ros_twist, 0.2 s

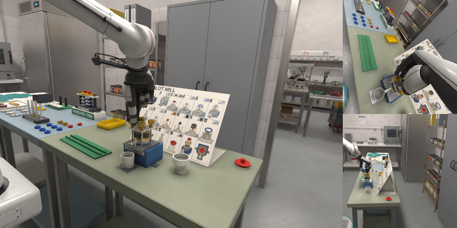R 497 -123 171, 0 0 -100, 74 67 0, 18, tips 15 47 175, 35 86 178, 8 86 177, -14 59 80, -31 59 72. Base. Camera 3 -631 371, 80 55 -25, 57 -82 5

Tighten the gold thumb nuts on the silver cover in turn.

twist: {linear: {x: 0.000, y: 0.000, z: 0.000}, angular: {x: 0.00, y: 0.00, z: 0.00}}
gripper: {position: 0.021}
thumb: {thumb_x: 0.000, thumb_y: -0.006, thumb_z: -0.004}
index: {index_x: 0.000, index_y: 0.000, index_z: 0.000}
middle: {middle_x: 0.000, middle_y: 0.013, middle_z: -0.003}
ring: {ring_x: 0.000, ring_y: 0.000, ring_z: 0.000}
little: {little_x: 0.000, little_y: 0.000, little_z: 0.000}
cmd_vel: {linear: {x: 0.000, y: 0.000}, angular: {z: 0.00}}
